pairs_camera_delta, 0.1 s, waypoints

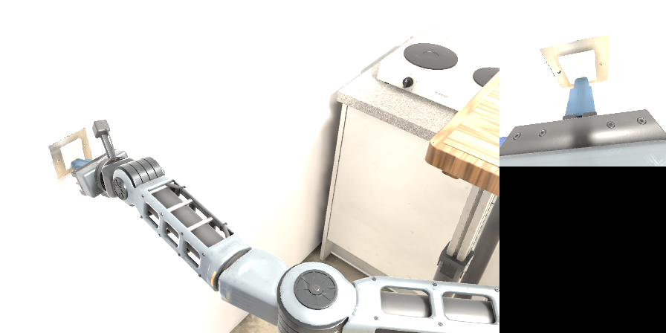R -338 1 1035, -69 -11 72, 67 -48 57, 0. Camera 1847, 1 -76 -65

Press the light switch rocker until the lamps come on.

position x=+0 y=+0 z=+0 rotation rx=-0.4 ry=-0.2 rz=-0.4
